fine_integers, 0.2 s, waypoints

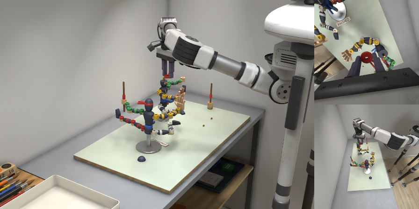R 781 -34 271, -2 0 -100, 98 -20 -2, 34. Base. Camera -317 1373 866, 59 -71 -38, -77 -64 1
78101,-3364,27078,-24275,-19760,228,3354,0,0,0

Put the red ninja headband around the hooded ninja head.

80529,-6735,26970,-21967,-22351,55,0,-11,14,1
